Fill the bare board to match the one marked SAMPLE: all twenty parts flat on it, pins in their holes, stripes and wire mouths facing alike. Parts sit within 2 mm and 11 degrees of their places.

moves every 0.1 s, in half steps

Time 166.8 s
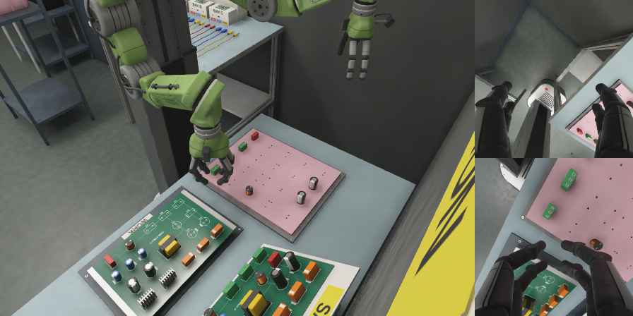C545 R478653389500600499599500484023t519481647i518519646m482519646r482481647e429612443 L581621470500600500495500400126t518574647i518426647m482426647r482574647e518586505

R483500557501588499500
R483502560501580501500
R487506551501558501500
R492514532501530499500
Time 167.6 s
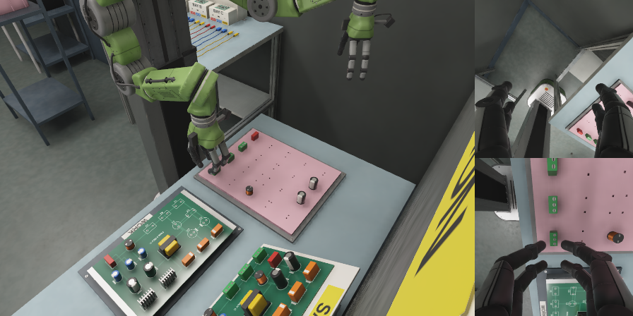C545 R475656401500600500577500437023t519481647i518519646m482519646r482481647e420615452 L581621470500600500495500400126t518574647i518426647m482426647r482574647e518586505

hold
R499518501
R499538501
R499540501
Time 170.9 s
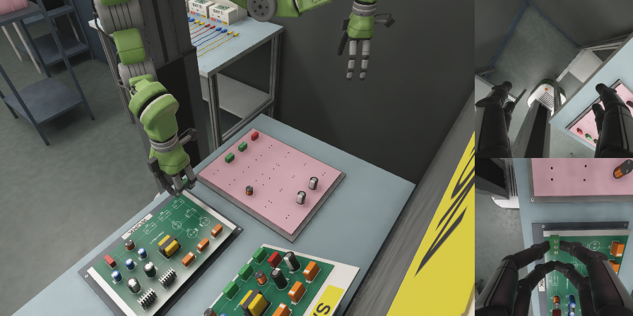C545 R455653376501600501578500437008t519490645i518514646m482505645r482496645e427613444 L581621470500600500495500400126t518574647i518426647m482426647r482574647e518586505

R474538469
R489534491
R496520501
R500506503499502501500
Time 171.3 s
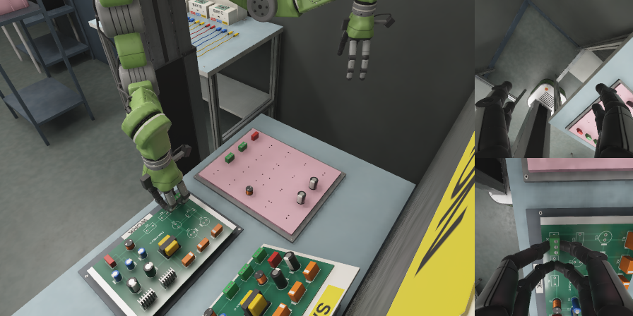C545 R451660372501600501578500437008t519490645i518514646m482505645r482496645e427615443 L581621470500600500495500400126t518574647i518426647m482426647r482574647e518586505

hold
hold
hold
R497502503
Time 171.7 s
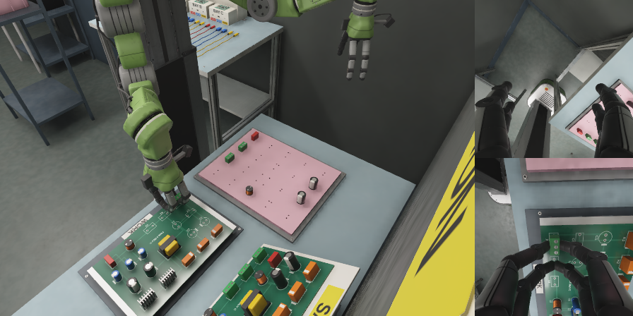C545 R451660372500600500577500436008t519490645i518514646m482505645r482496645e427615443 L581621470500600500495500400126t518574647i518426647m482426647r482574647e518586505

R497504503500498500500
R497506503
R499508501
R499508501
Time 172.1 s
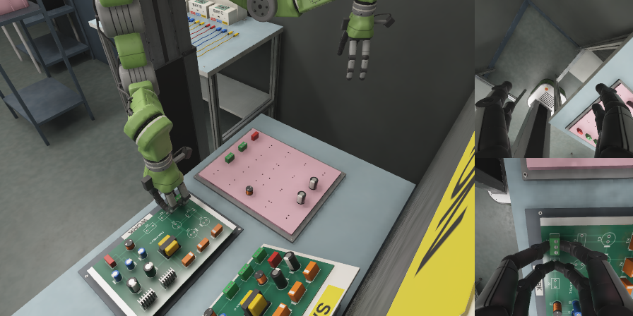C545 R451662373500600500578500437008t519490645i518514646m482505645r482496645e427615444 L581621470500600500495500400126t518574647i518426647m482426647r482574647e518586505

R499508501
hold
hold
hold
Rt500517492i500474487m500476486r500524486
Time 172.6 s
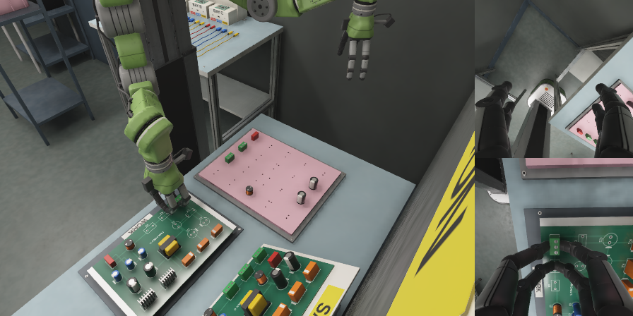C545 R451663373500600500578500437008t519490645i518514646m482505645r482496645e427615444 L581621470500600500495500400126t518574647i518426647m482426647r482574647e518586505

Rt500499500i500499500m500499500r500501500
Ri500501500m500501500r500499500
Rt500499500i500501500m500501500r500499500
Rt500499499i500501499m500501499r500499499
Rt500498499i500502499m500501499r500498499
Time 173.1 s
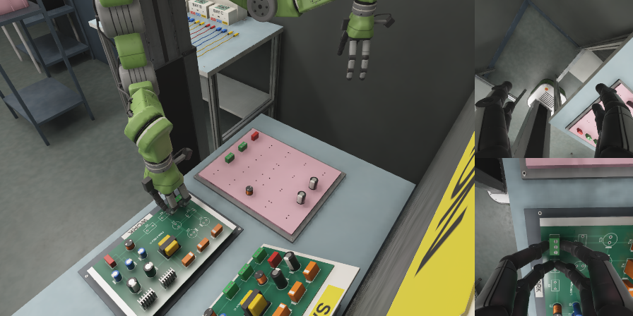C545 R451663373500600500578500437013t519487646i518516646m482508646r482494646e427615444 L581621470500600500495500400126t518574647i518426647m482426647r482574647e518586505

Rt500493500i500506500m500510500r500490500
Rt500493501i500507501r500489501
Rt500496501i500504501m500509501r500490501
Ri500500501
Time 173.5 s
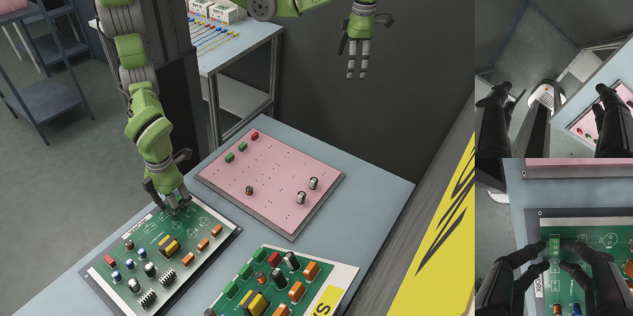C545 R451663373500600500578500437026t519480646i518522646m482517646r482484646e427615444 L581621470500600500495500400126t518574647i518426647m482426647r482574647e518586505

R500490503i500497500r500497500
R501472504
R514458517m500501500
R533456541
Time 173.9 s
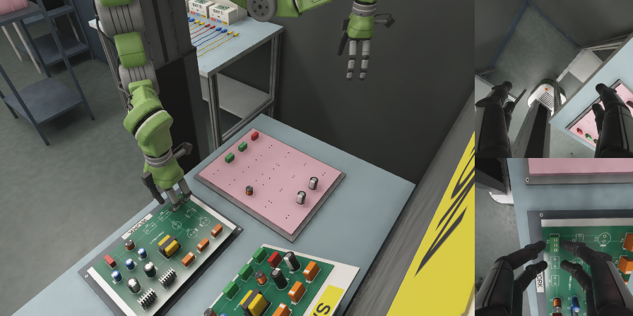C545 R452658374500600500578500437023t519481646i518519646m482518646r482481646e427615444 L581621470500600500495500400126t518574647i518426647m482426647r482574647e518586505

R550466562
R560480575
R565492581
R567498583
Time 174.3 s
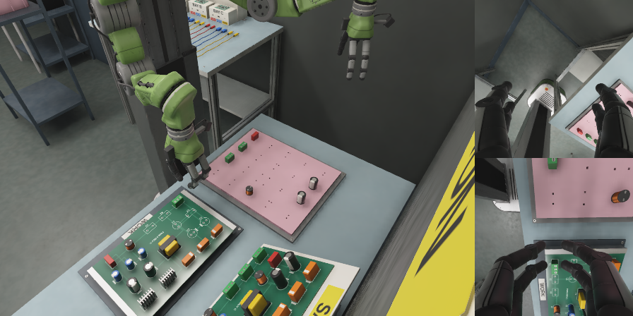C545 R465653389499600499578500437023t519481646i518519646m482519646r482481646e424614450 L581621471500600500495500400126t518574647i518426647m482426647r482574647e518586505

R567500583
R567500583
R560502575
R553502565
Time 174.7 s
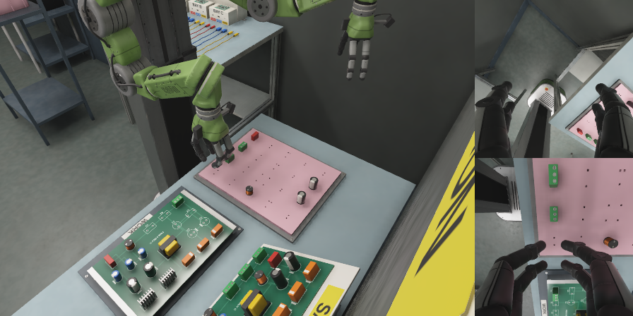C545 R477653404499600499578500437023t519481646i518519646m482519646r482481646e421615450 L581621470500600500495500400126t518574647i518426647m482426647r482574647e518586505

R538506549
R520514528
R508514512
hold
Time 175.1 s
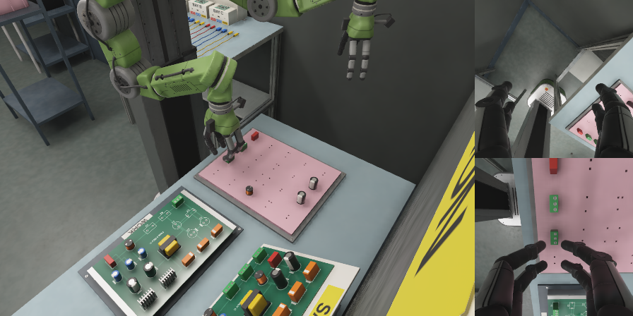C545 R485655413499600500578501437023t519481646i518519646m482519646r482481646e421615449 L581621471500600500495500400126t518574647i518426647m482426647r482574647e518586505

R500500500
hold
hold
R499520501
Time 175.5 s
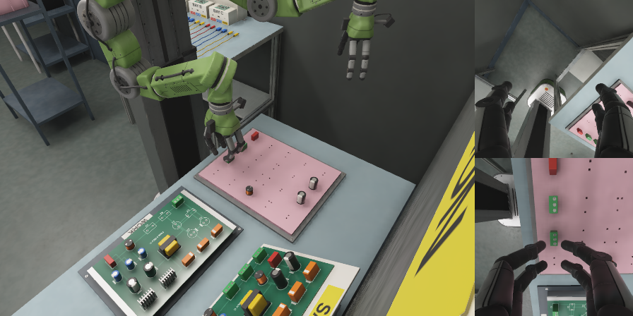C545 R485656413500600500578500437023t519481646i518519646m482519646r482481646e421615449 L581621471500600500495500400126t518574647i518426647m482426647r482574647e518586505

R497538500
R497540500
R497532500
R499518501
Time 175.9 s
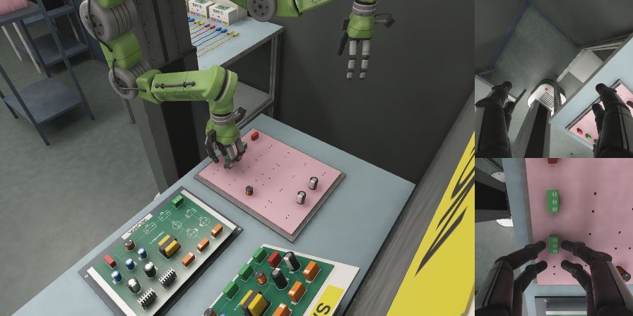C545 R485664413500600501578501437023t519481646i518519646m482519646r482481646e419616450 L581621470500600500495500400126t518574647i518426647m482426647r482574647e518586505

hold
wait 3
Rt500502500i500498500m500498500r500502500
Rt500504500i500495500m500495500r500504500
Rt500504500r500504500
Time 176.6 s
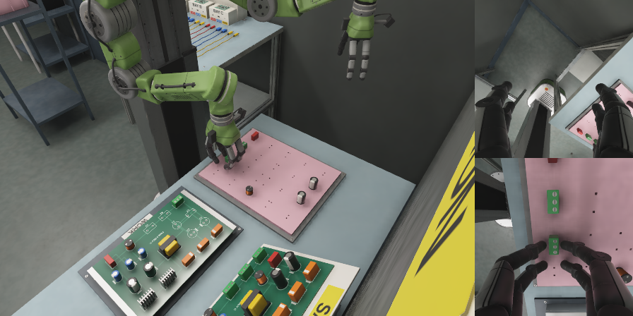C545 R485664413500600500578500437019t519482646i518518646m482518646r482482646e419616450 L581621471500600500495500400126t518574647i518426647m482426647r482574647e518586505

Rt500504500i500495500m500495500r500504500
Rt500504500i500495500m500495500r500504500
Rt500504500i500495500m500495500r500504500
Rt500499500i500501500m500495500r500504500
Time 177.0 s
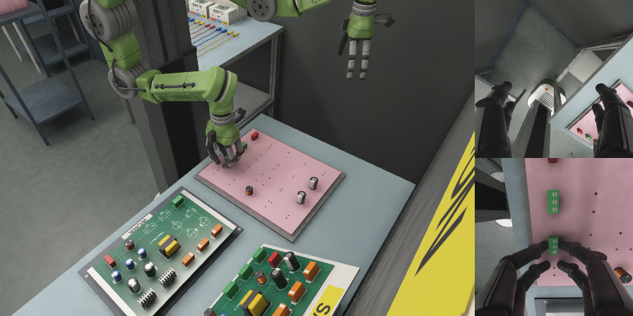C545 R485664413500600500578500437012t519486647i518514647m482512647r482487646e419616450 L581621471500600500495500400126t518574647i518426647m482426647r482574647e518586505

Ri500501499m500495500r500504500
Rm500495500r500504500
Rm500495500r500505500
Rr500505500
